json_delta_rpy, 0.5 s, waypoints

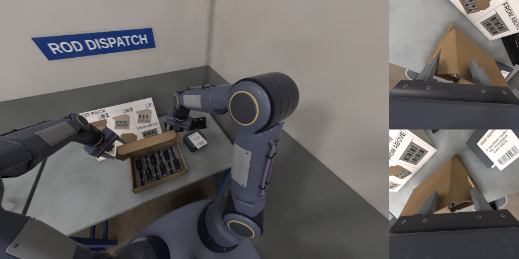R 483 -114 1079, 17 21 -96, -50 -82 -27, 70. L 487 165 1078, 17 -22 -96, 48 -83 27, 70. Base. Head -23 48. Camera 45 -31 1589, 61 -26 -75, -39 -92 0

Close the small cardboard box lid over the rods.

{"right": {"position": {"x": -24.7, "y": 33.0, "z": -21.0}, "rotation": {"roll": -0.2, "pitch": -2.7, "yaw": 0.3}}, "left": {"position": {"x": -24.7, "y": -31.3, "z": -19.8}, "rotation": {"roll": 0.1, "pitch": -2.7, "yaw": -0.1}}, "base": {"forward": -0.1, "left": 0.0, "turn_left": 0.0}}
